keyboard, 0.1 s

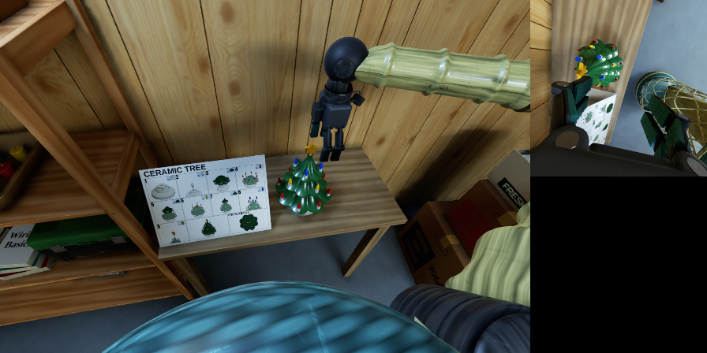R 164 448 501, 0 100 0, 12 0 -99, 89. Base. Head -19 49. Camera 846, 0 76 65, 100 0 0

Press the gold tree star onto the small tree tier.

esc
